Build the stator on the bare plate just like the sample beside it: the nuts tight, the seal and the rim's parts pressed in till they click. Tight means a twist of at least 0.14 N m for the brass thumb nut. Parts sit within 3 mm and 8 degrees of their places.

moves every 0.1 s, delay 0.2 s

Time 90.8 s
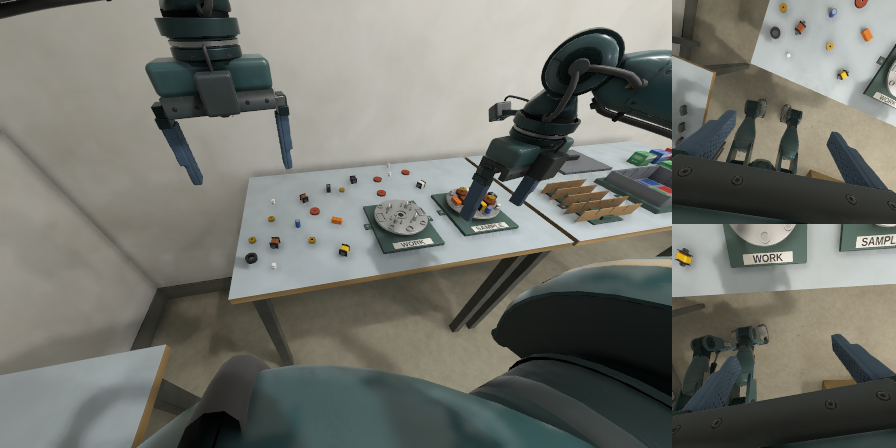C543 R574568330500600499593500536110e629528280 L471542320500600500593500537110e417503272

hold
B500499500
B502497500
B503494501
B505490501
B507486501
B509483501
B510481502
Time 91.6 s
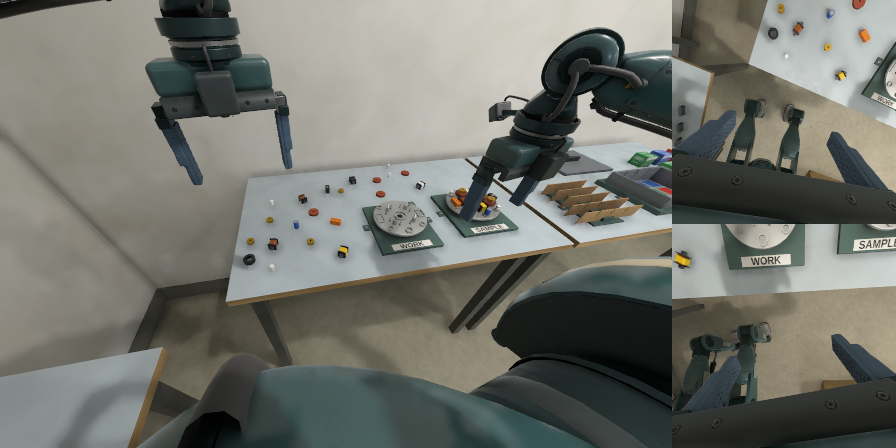C543 R574568330500600499593500536110e629528281 L471542320500600500593500537110e417503272

B511478502
B512475502
B513473502
B515471503
B516468503
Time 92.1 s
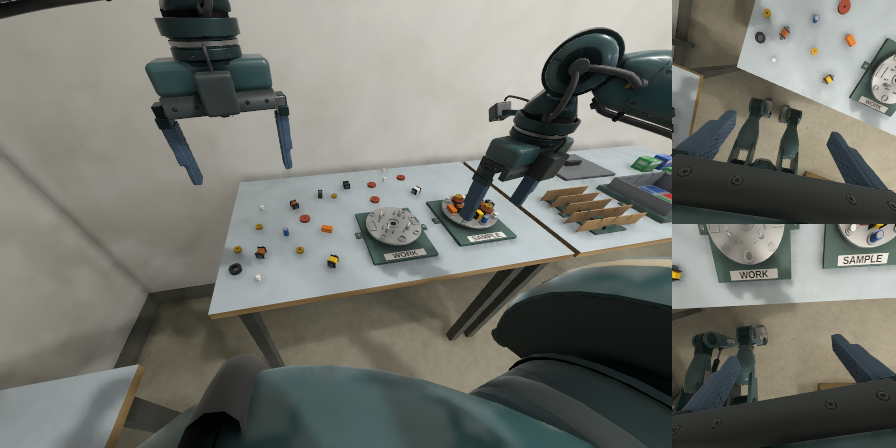C543 R574567330500600499593500536110e629528281 L471542320500600500593500537110e417503272

B517466503
B518464503
B519463503
B519462503
B519462504
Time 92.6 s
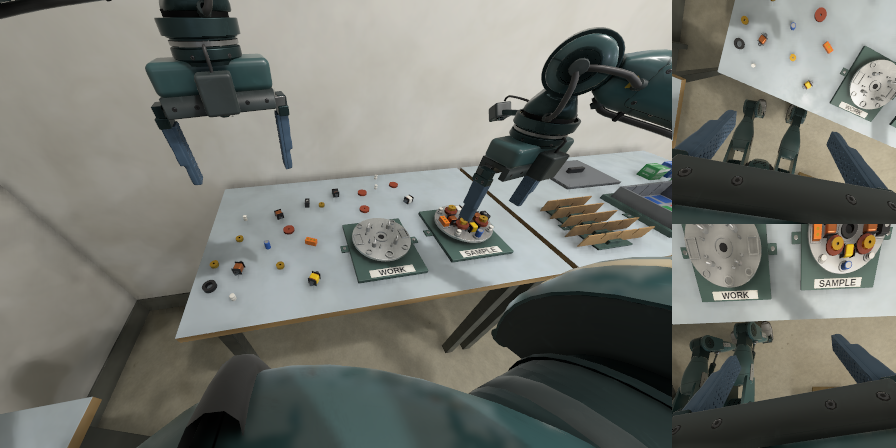C543 R574568330500600499593500536110e630528282 L471542320500600500593500537110e418503274

B520461504
B520460503
B520460503
B520461504
B520461504
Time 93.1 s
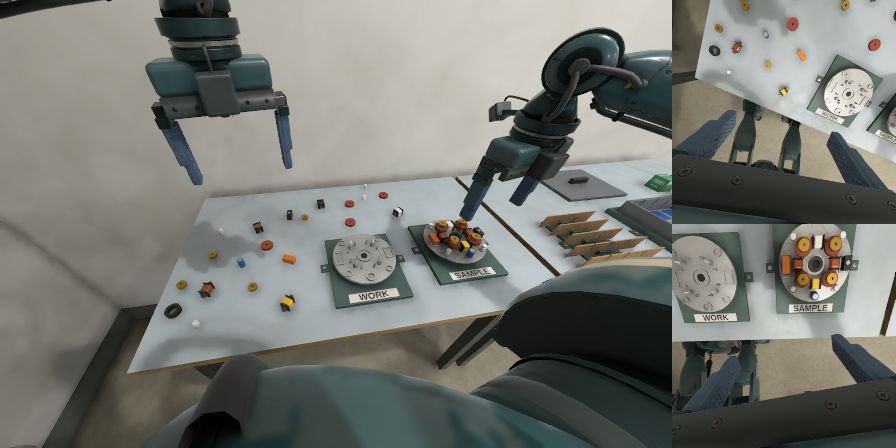C543 R574568330500600499593500536110e629528281 L471542320500600500593500537110e417503272

B519462503
B519463503
B518465503
B517466503
B516468503
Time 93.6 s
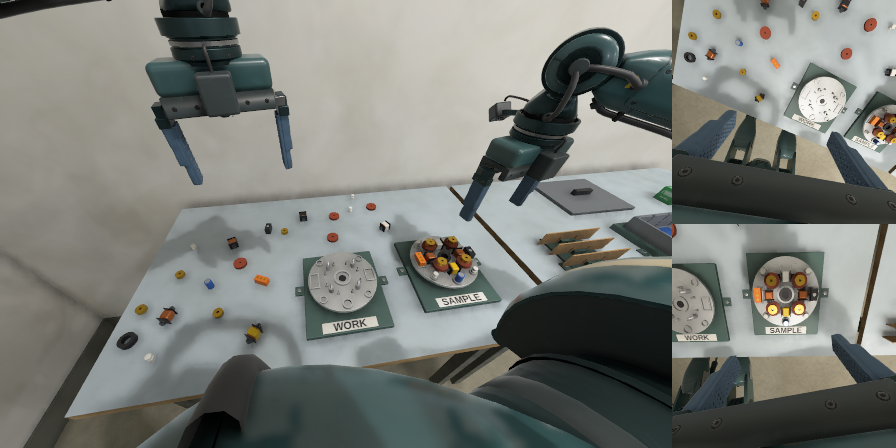C543 R574568330500600499593500536110e628528280 L471542320500600500593500537110e416503272

B515470503
B514472502
B513475502
B512477502
B510480502
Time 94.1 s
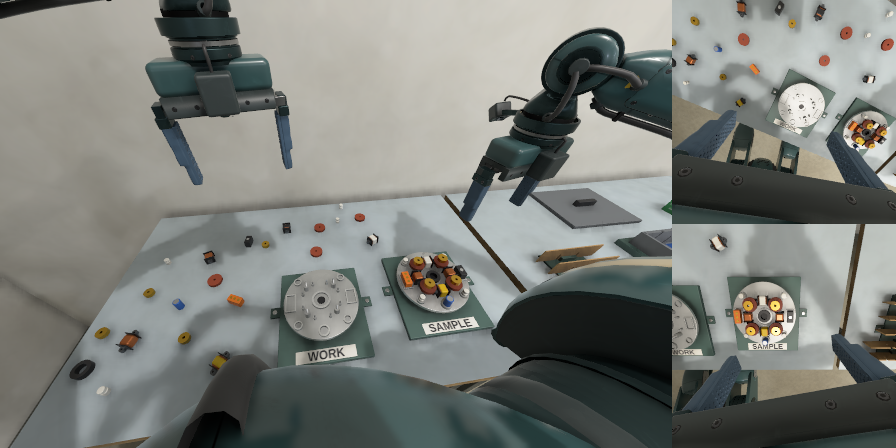C543 R574568330500600499593500536110e629528280 L471542320500600500593500537110e417503272

B508483501
B507486501
B505489501
B504493501
B502496500
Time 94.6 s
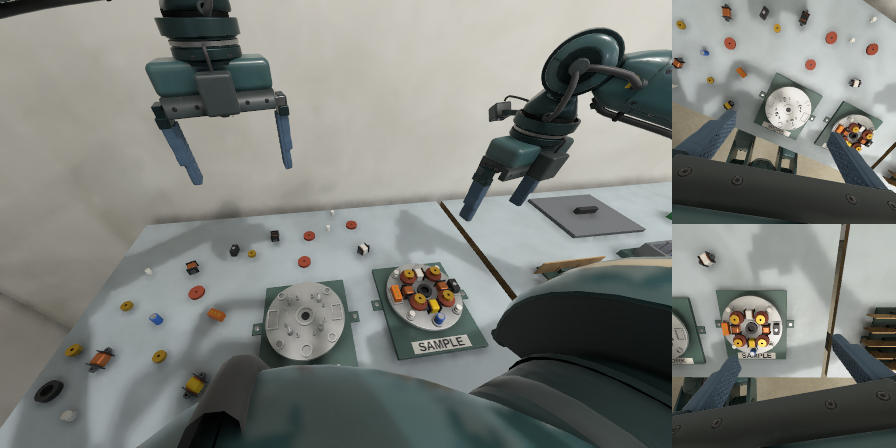C543 R574568330500600499593500536110e628528280 L471542320500600500593500537110e416503272

hold
hold
hold
hold
hold
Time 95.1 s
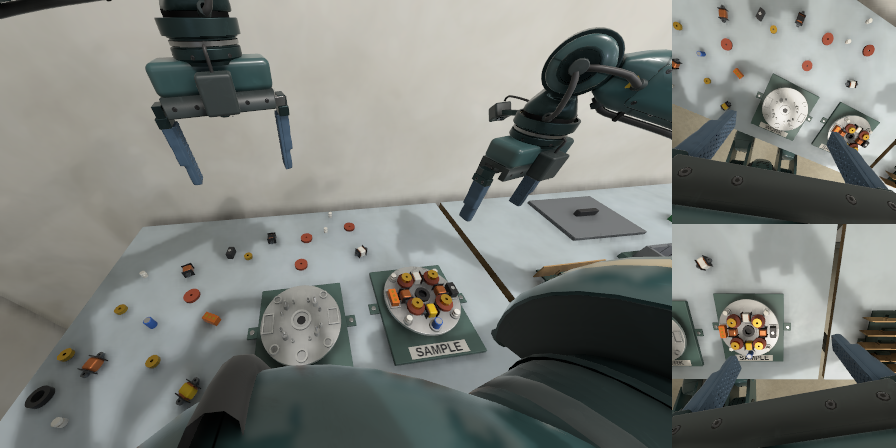C543 R574568330500600499593500536110e629528280 L471542320500600500593500537110e416503272

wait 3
R501501501500501501500e500502500
R501502501500502501500e502504498
R501503502500502502500e500504500
R501504502499502502500e501505500
R501504502499503502500e501508501
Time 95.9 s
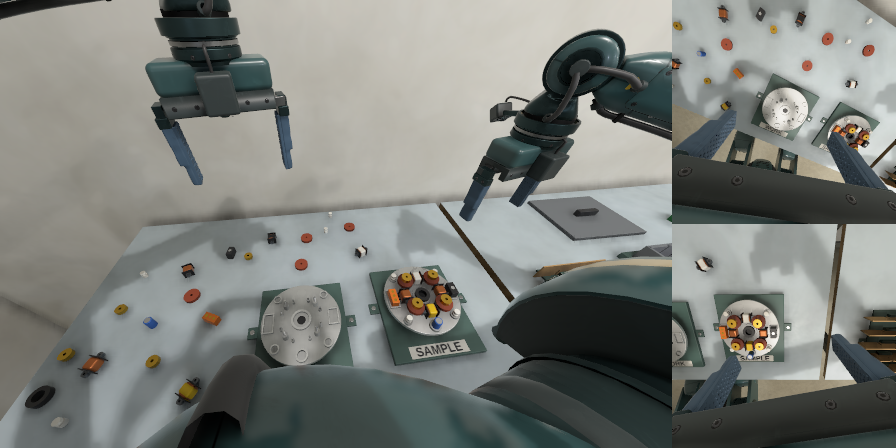C543 R575568330499600499594501535110e629529280 L471542320500600500593500537110e417503272

R500505503499503502500e501507501
R500505504499503503500e501508501
R500506504499503503500e501508501
R499506504499503503500e500509503
R498507505499503503500e500508503
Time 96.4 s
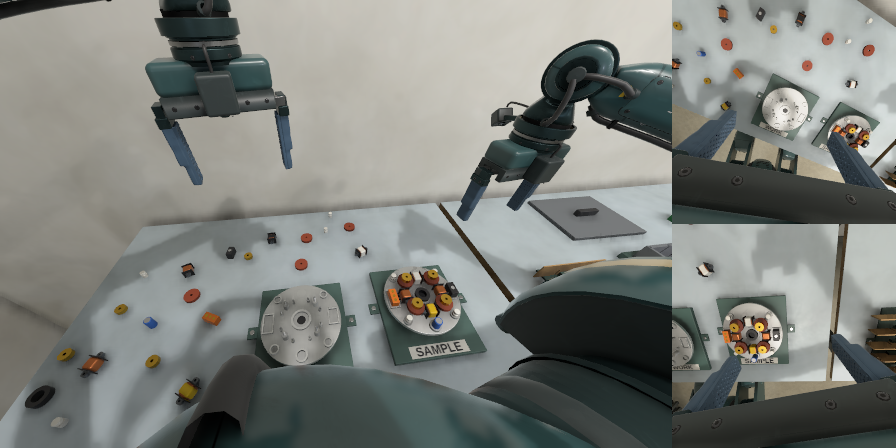C543 R575570332495600498595506530110e629533281 L471542320500600500593500537110e417503272

R497507505499503503500e500508504
R496506506499503503500e499508506
R496506507499502502500e499508507
R495506507499502502500e499507507
R495506507499502502500e498506508
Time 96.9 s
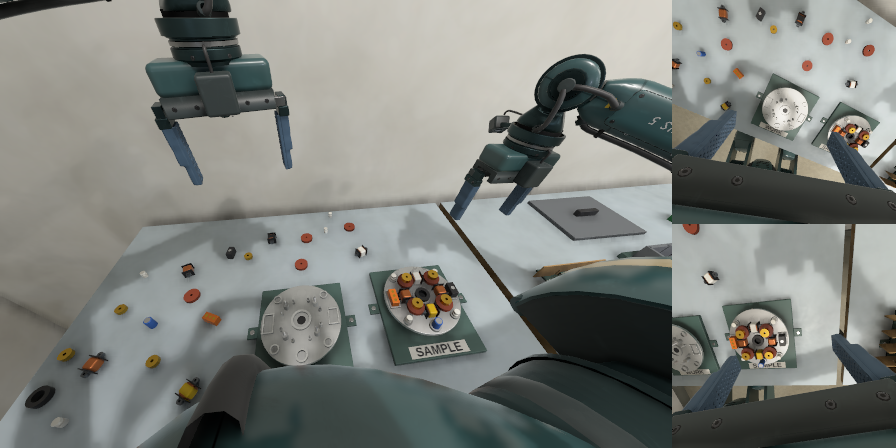C543 R574574334489599496596512524110e629537282 L471542320500600500593500537110e416503272

R495505508499502501500
R495504508499502500500
R494504508
R495503508500502500500e496500508
R496502508500502499500e496500509
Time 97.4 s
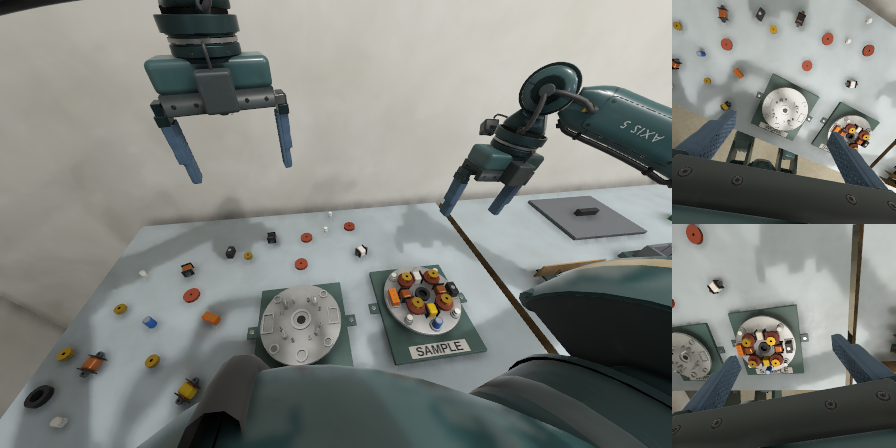C543 R571576338487599495597514520110e627540287 L471541320500600500593500537110e417503272

R497501508500502498500e496494507 Le499499499
R498501509501502498500e496492507 Le500500499
R500499510501503497500e495491506
R501498511501503496500e496489507 Le500500499
R502497511501503496500e495489507
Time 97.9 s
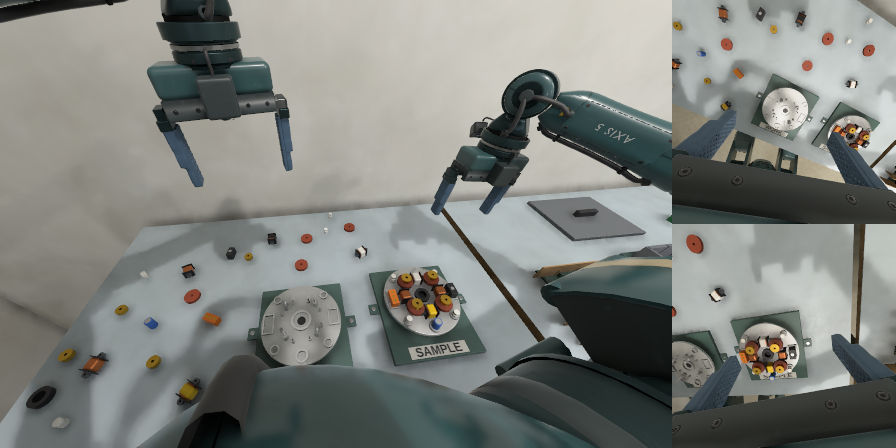C543 R569578342488599495597513518110e625541291 L471543320500600500593500537110e416503272

R504497510502503496500e496489504
R504497507502503496500e497492503
R504497506501503497500e498491501
R505497505501503497500e498491501
R505497505501502498500
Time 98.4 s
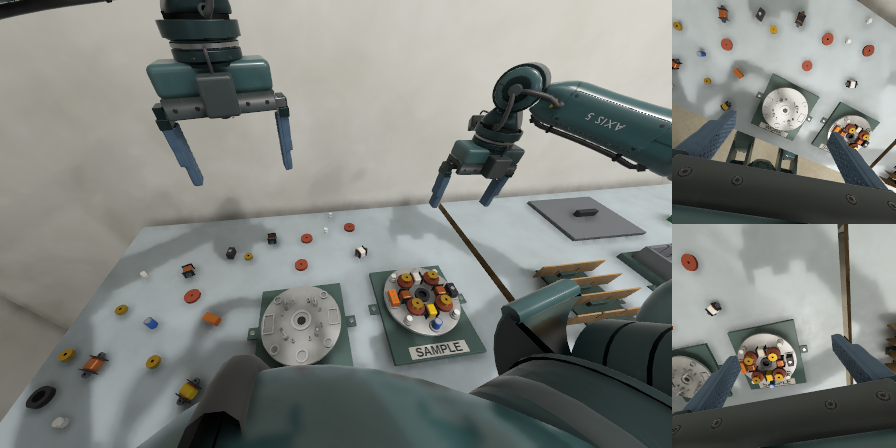C543 R570577347495600498599506513110e623536294 L471542320500600500593500537110e417503272

R504498504501502498500
R504498503500502498500
R504498502500501498500e500495499
R503499502501501499500e500496499
Re500497499
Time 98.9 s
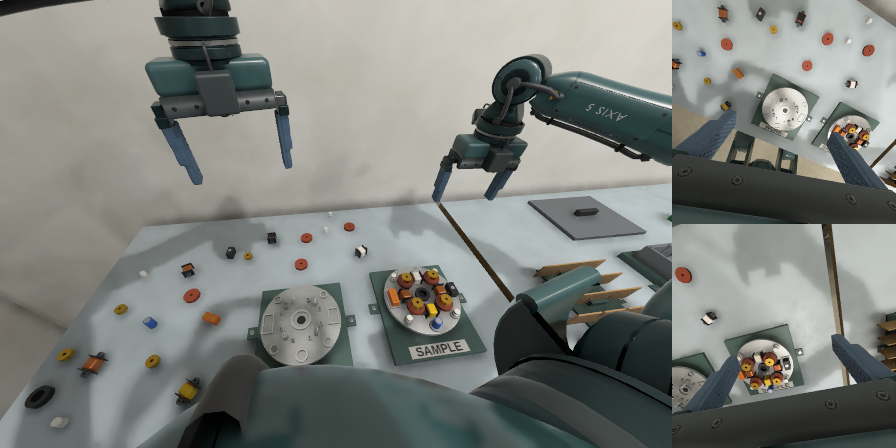C543 R572575349499600499600501509110e623532294 L471542320500600500593500537110e417503272

hold
hold
L491506496500500500460
L481513491500500500460
R500499500 L469521485500500500460
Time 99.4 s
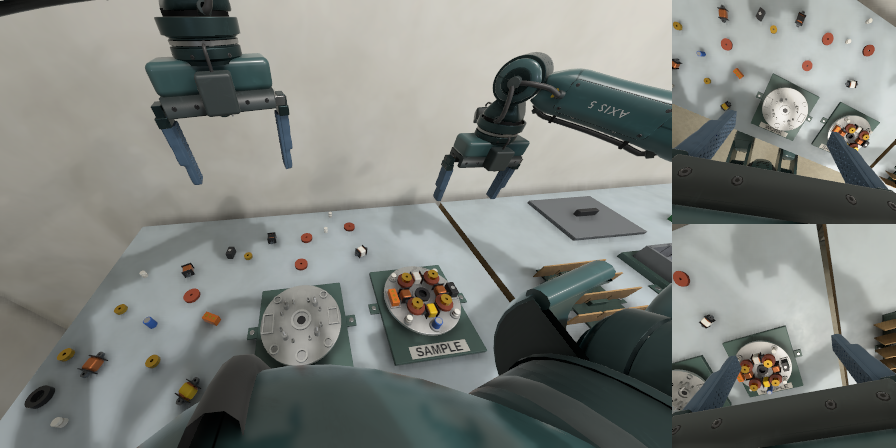C543 R573575350500600500600500508110e623531294 L471542320500600500593500537110e417503272

L460527480500500500460
R500500500 L454532477500500500462
L452533476
L452533476499500500500
L451534476e464521462
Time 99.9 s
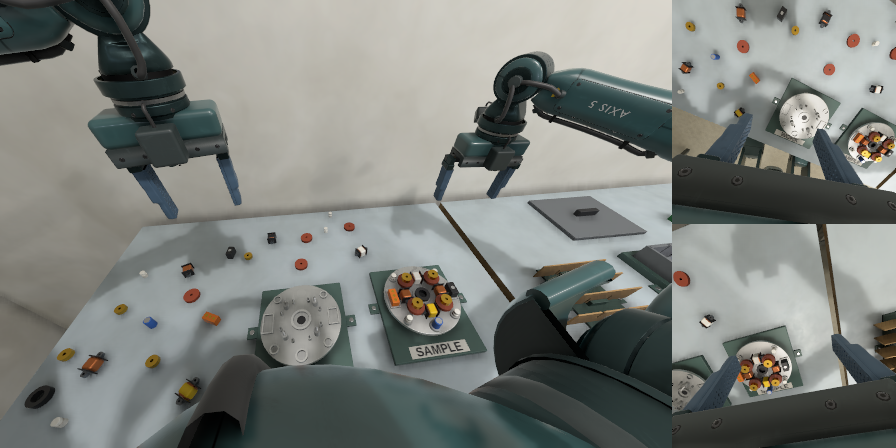C543 R573575350500600500600500508110e623531294 L454554311500600501593500537070e399510263

L451534476
L451533476
L452533476
L451534476
L452533476
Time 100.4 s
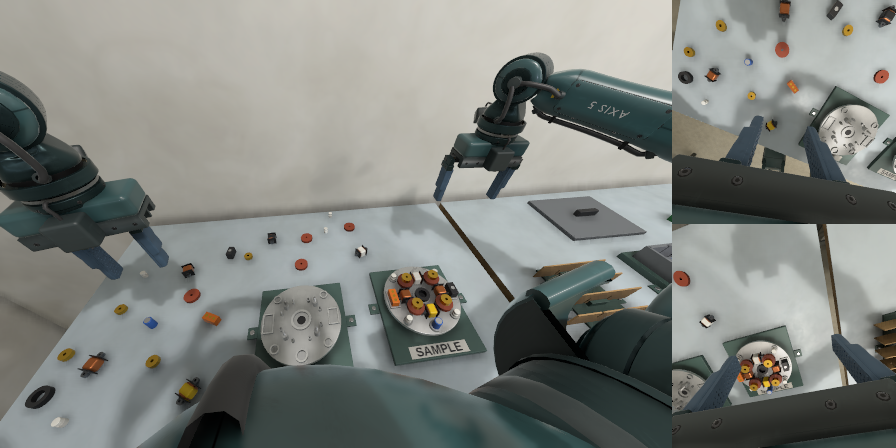C543 R573575350500600500600500508110e623531294 L428572298500600500593500537050e380523242

L451534475e489518452
L451533476
L451533476
L452534476
L452535476
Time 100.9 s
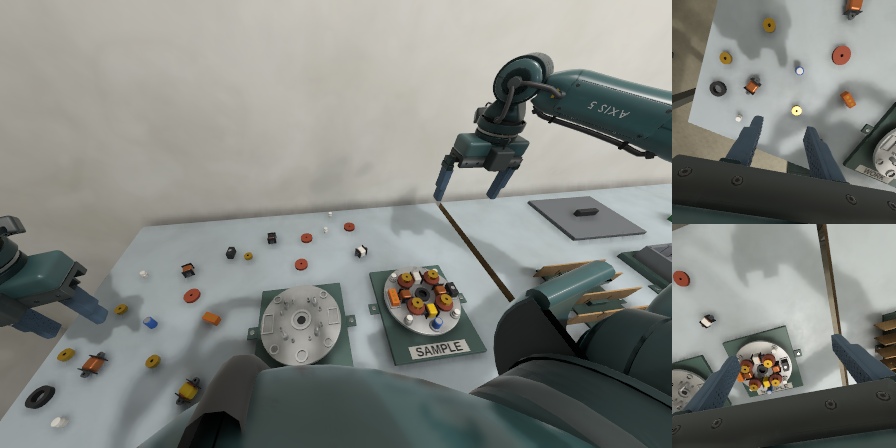C543 R573575350500600500600500508110e623531294 L405589286500600500593500537050e373535216

L456535478
L462534481
L473529487
L483522492
L493512497
